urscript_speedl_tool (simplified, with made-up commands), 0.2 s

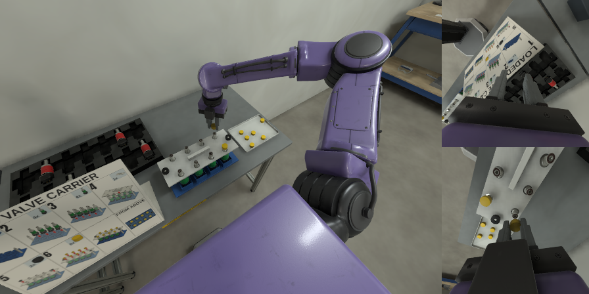R -28 474 428, 0 100 1, -96 0 29, 23. L -576 339 45, 0 100 0, -92 0 39, 36. Base. Head -33 56. Camera 668, 0 83 56, 100 0 0

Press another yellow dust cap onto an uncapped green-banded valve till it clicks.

right: speedl(in_tool([-0.004, -0.002, 0.086, 0.00, 0.00, 0.00]), a=5)
right: rq_move(254)
left: speedl(in_tool([0.000, 0.000, 0.000, 0.00, 0.00, 0.00]), a=5)
left: rq_move(157)
set_base([0.000, 0.000, 0.00])
set_head([0.00, 0.00])
